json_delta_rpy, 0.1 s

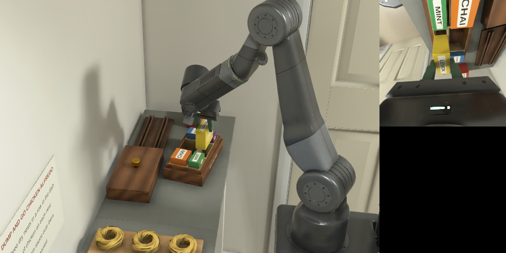R 415 -327 145, -7 -40 -92, 98 -17 0, 33. Base. Camera 236 1139 1051, 13 -84 -52, -99 -16 0

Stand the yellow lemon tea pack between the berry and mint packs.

{"arm": {"position": {"x": -0.1, "y": 0.3, "z": -7.8}, "rotation": {"roll": 0.1, "pitch": -0.3, "yaw": -0.1}, "grip": 0.27}}
